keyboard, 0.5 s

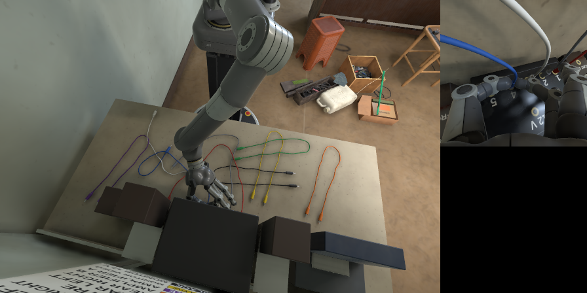R -48 823 133, 23 65 -73, 93 -37 -4, 3, tips 0 -16 158, 30 97 175, 0 11 159, -30 98 175. Base. Camera 863, 0 90 43, 100 0 0

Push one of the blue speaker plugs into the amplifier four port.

> d1 f2 w7 z15 thumb 0 -23 10 index 0 25 -15 middle 0 32 14 ring 0 24 -16
